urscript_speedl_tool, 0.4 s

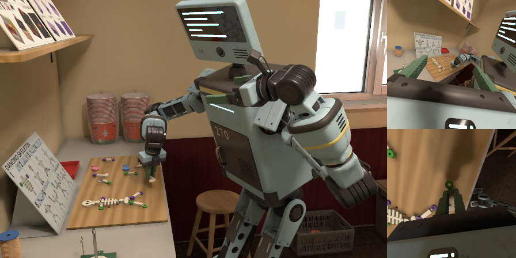R -199 645 1577, -16 96 23, 82 0 58, 13. L 79 174 1001, -70 16 70, 65 -27 71, 110. Base. Camera 1528, 0 27 96, 100 2 0

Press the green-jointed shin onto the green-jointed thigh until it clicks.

speedl(in_tool([-0.082, -0.045, -0.029, 0.19, -0.02, -0.67]), a=5) # right
rq_move(254) # right
speedl(in_tool([0.000, 0.000, 0.000, 0.00, 0.00, 0.00]), a=5) # left
rq_move(0) # left
set_base([0.000, 0.000, 0.000])
